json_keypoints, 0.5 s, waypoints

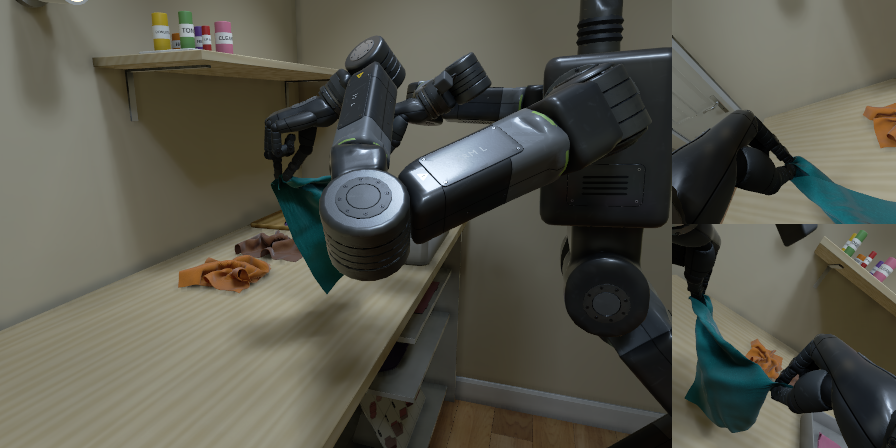R 376 24 1084, 33 12 -94, 94 2 33, 0, tips 15 38 125, 17 52 126, 7 45 63, -10 43 56, -22 42 51. L 473 216 1084, 30 -3 -95, -88 -39 -26, 0, tips 14 -37 124, 17 -51 125, 6 -45 63, -10 -43 56, -22 -42 51. Base. Camera 84 926 1191, 37 -90 -24, -93 -38 -2
{"right": {"points": [336.2, 9.9, 1196.2, 366.4, 23.6, 1080.5, 385.2, 24.0, 1087.1], "thumb": [15.3, 38.1, 125.5], "index": [16.8, 52.1, 125.8], "middle": [6.6, 44.9, 62.7], "ring": [-10.5, 42.8, 55.8], "little": [-22.0, 41.5, 50.8]}, "left": {"points": [437.1, 219.0, 1199.0, 463.8, 211.8, 1081.8, 481.5, 219.6, 1087.1], "thumb": [14.1, -37.0, 124.1], "index": [16.7, -50.7, 125.4], "middle": [6.4, -44.8, 62.8], "ring": [-10.0, -42.7, 55.9], "little": [-21.8, -42.0, 51.1]}, "base": [0.0, 0.0, 0.000]}

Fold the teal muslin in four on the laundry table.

{"right": {"points": [333.9, 13.2, 1198.0, 364.8, 26.5, 1082.4, 383.6, 26.7, 1089.2], "thumb": [18.8, 71.1, 110.6], "index": [22.7, 20.1, 108.8], "middle": [6.6, 44.1, 63.2], "ring": [-9.8, 42.6, 55.9], "little": [-21.3, 40.7, 51.5]}, "left": {"points": [436.1, 221.3, 1202.0, 463.7, 215.0, 1085.0, 481.2, 223.1, 1090.4], "thumb": [18.3, -65.9, 111.2], "index": [22.6, -22.1, 110.4], "middle": [6.4, -44.8, 62.7], "ring": [-10.2, -42.6, 55.8], "little": [-21.4, -42.0, 51.1]}}
